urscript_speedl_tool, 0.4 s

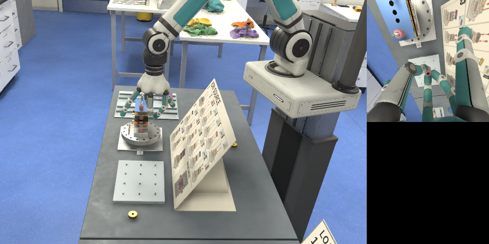R -58 604 1092, 0 100 -1, 48 0 -88, 10, tips 0 -12 146, 95 -31 143, 8 10 146, -8 11 146, -94 -30 143. Base. Camera 793, 4 50 87, 100 -8 0

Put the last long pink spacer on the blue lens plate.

speedl(in_tool([0.038, -0.208, -0.087, 0.01, 0.01, 0.64]), a=5)
rq_move(255)
set_thumb([0.000, 0.000, 0.000])
set_index([0.000, 0.000, 0.000])
set_middle([-0.003, 0.000, -0.001])
set_ring([0.000, 0.000, 0.000])
set_little([0.004, -0.001, 0.002])
set_base([0.000, 0.000, 0.000])
